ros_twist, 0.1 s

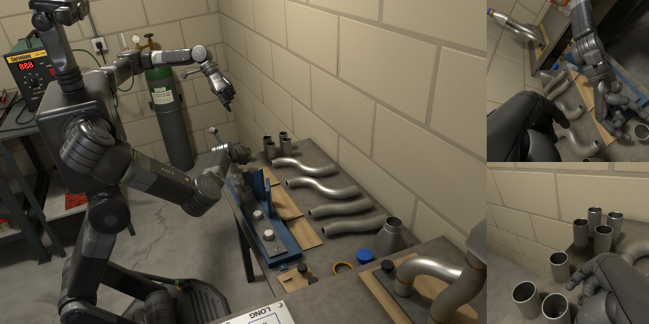R 440 224 70, -17 62 -77, 97 26 -1, 33, tips 15 13 125, 15 79 126, 6 43 74, -10 40 66, -22 39 60. L 460 281 282, 27 -4 -96, -1 100 -4, 32, tips 15 -14 124, 15 -79 125, 6 -44 74, -10 -40 66, -21 -39 60. Base. Camera 181 -1060 876, 19 82 -53, 94 -31 -13

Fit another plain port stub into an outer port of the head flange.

right_twist: {linear: {x: -0.010, y: 0.035, z: -0.047}, angular: {x: 0.00, y: 0.00, z: 0.00}}
right_gripper: {position: 0.027}
right_thumb: {thumb_x: 0.000, thumb_y: 0.000, thumb_z: 0.000}
right_index: {index_x: 0.000, index_y: -0.024, index_z: 0.000}
right_middle: {middle_x: 0.000, middle_y: 0.000, middle_z: 0.000}
right_ring: {ring_x: 0.000, ring_y: 0.000, ring_z: 0.000}
right_little: {little_x: 0.000, little_y: 0.000, little_z: 0.000}
left_twist: {linear: {x: 0.000, y: 0.000, z: 0.000}, angular: {x: 0.00, y: 0.00, z: 0.00}}
left_gripper: {position: 0.032}
left_thumb: {thumb_x: 0.000, thumb_y: 0.000, thumb_z: 0.000}
left_index: {index_x: 0.000, index_y: 0.000, index_z: 0.000}
left_middle: {middle_x: 0.000, middle_y: 0.000, middle_z: 0.000}
left_ring: {ring_x: 0.000, ring_y: 0.000, ring_z: 0.000}
left_little: {little_x: 0.000, little_y: 0.000, little_z: 0.000}
cmd_vel: {linear: {x: 0.000, y: 0.000}, angular: {z: 0.00}}
